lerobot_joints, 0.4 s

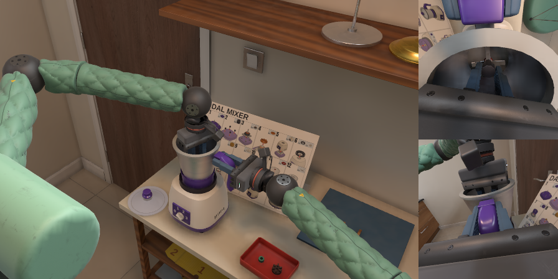R joints 77 40 -84 113 -15 19 -85, 696 113 289, -1 100 0, 100 1 0, 29. L joints 110 49 -106 115 101 -84 -42, 696 203 243, 0 0 -100, -96 27 0, 25. Torso joints 694. Base. Camera -12 -413 1039, 62 50 -61, 63 -78 0
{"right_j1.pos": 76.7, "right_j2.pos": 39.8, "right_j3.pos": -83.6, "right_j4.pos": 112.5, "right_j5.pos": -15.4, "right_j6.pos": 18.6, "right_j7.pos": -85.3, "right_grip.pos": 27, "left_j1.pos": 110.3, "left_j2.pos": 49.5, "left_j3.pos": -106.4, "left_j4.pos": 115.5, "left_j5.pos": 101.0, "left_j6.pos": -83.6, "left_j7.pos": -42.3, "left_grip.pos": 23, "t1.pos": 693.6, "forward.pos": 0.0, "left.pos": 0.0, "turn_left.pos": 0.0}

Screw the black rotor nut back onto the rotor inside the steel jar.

{"right_j1.pos": 76.3, "right_j2.pos": 39.7, "right_j3.pos": -83.3, "right_j4.pos": 112.4, "right_j5.pos": -15.3, "right_j6.pos": 18.7, "right_j7.pos": -85.5, "right_grip.pos": 0, "left_j1.pos": 108.0, "left_j2.pos": 49.7, "left_j3.pos": -104.3, "left_j4.pos": 115.4, "left_j5.pos": 99.8, "left_j6.pos": -84.6, "left_j7.pos": -89.2, "left_grip.pos": 0, "t1.pos": 693.6, "forward.pos": 0.0, "left.pos": 0.0, "turn_left.pos": 0.0}
